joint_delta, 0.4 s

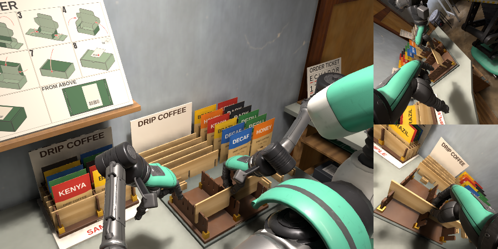R joints 105 17 -99 128 -131 98 -69, 384 48 118, 12 0 -99, 99 0 12, 0, tips 15 39 124, 23 54 125, 6 54 125, -10 43 56, -21 39 53. L joints 83 95 -65 122 126 -72 -69, 384 284 183, 17 -1 -98, 1 100 -1, 72, tips 15 12 123, 15 -105 124, 6 -44 75, -10 -40 66, -21 -39 59. Torso joints 211. Base. Camera -143 596 784, 69 -50 -52, -58 -81 2

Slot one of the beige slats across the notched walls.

R500501499500499500500506t500497500i500504500m500504500r500500500l500501500 L500500500500500500500499t500500500i500500500m500500500r500500499l500500500 B500500500
